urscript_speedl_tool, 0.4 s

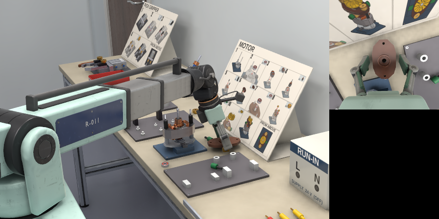R 145 712 1564, 30 95 4, 15 0 -99, 76. Base. Camera 729, -2 36 93, 100 6 0

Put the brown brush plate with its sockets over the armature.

speedl(in_tool([0.000, 0.000, 0.000, 0.02, 0.01, 0.01]), a=5)
rq_move(160)
set_base([0.000, 0.000, 0.000])
